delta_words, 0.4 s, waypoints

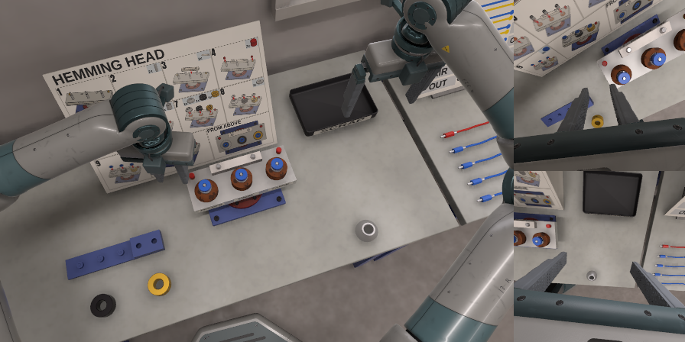R 250 652 417, 0 100 0, 97 0 24, 128. L -176 754 296, -1 100 0, 100 1 -6, 42. Base. Camera 959, 0 93 38, 100 0 0

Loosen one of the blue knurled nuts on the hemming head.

R right 0 L right 61 down 34 away 2 cw 16 tipright 1 B500500500
